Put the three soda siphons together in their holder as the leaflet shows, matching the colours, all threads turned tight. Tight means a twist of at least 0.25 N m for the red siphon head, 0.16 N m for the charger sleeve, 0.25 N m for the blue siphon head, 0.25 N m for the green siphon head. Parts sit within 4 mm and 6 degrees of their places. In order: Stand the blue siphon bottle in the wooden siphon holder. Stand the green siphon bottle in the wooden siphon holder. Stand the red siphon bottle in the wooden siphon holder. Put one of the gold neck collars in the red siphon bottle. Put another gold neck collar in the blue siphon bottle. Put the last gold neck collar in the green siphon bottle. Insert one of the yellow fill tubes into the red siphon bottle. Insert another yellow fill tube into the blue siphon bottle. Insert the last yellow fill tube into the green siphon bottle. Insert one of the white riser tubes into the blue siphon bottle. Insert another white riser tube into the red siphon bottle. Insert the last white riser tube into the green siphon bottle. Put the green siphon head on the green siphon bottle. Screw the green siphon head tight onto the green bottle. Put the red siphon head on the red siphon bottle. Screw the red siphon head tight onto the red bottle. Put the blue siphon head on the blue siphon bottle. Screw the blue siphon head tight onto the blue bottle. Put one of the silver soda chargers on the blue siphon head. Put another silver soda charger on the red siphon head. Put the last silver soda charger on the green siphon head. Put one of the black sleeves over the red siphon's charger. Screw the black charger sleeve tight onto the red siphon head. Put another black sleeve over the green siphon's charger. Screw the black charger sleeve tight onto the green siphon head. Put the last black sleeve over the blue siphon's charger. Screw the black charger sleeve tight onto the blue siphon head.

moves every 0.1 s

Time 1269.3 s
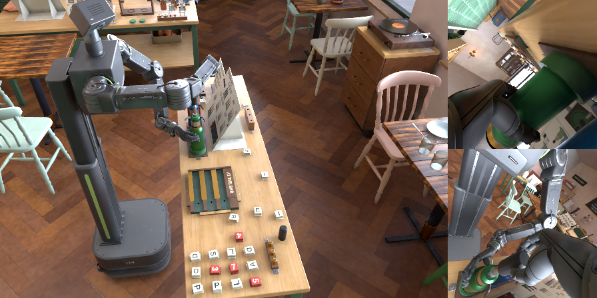C541 R464734619500600502418499557025t513519604i520557605m506557605r492536547l482535543e457684539 L465797619599500512488499599067t513499605i518417606m503421605r489421602l476421590e403743688

R499510499
R499516499
R499522499
R499528499
R499530499
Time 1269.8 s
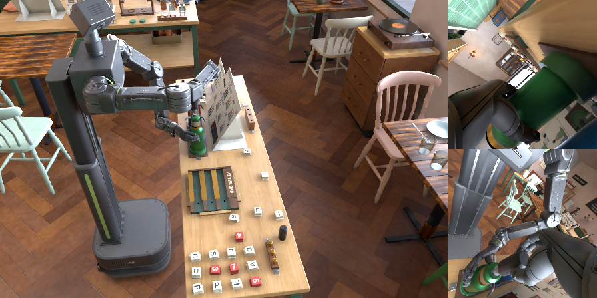C541 R464741619500600502418499557025t513519604i520557605m506557605r492536547l482535543e457688539 L465797619599500512488499599067t513499605i518417606m503421605r489421602l476421590e403743688

R499527499e500513503
R499521499
R498515499
R498510500t503517496i498491498m499493498
R499506500
